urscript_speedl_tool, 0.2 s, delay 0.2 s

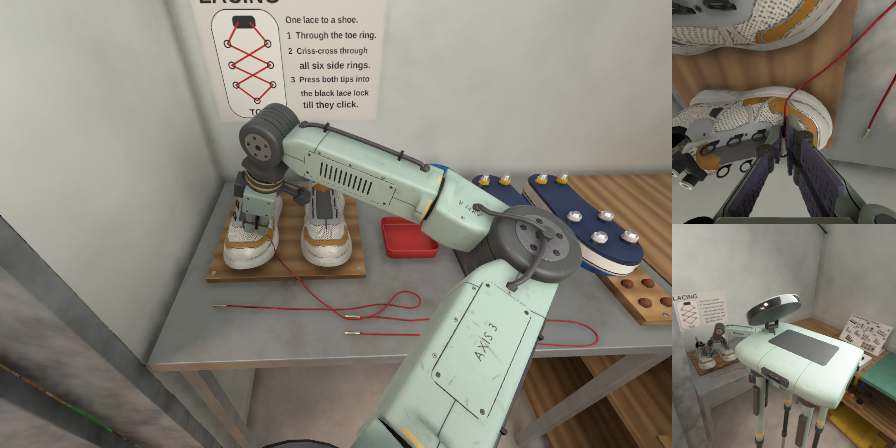R -165 415 470, -29 92 25, -7 24 -97, 5. Base. Head -17 41. Camera 516, 0 66 75, 100 0 0

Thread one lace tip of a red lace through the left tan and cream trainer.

speedl(in_tool([0.000, 0.000, 0.000, 0.00, 0.00, 0.00]), a=5)
rq_move(213)
set_base([0.000, 0.000, 0.00])
set_head([0.00, 0.00])
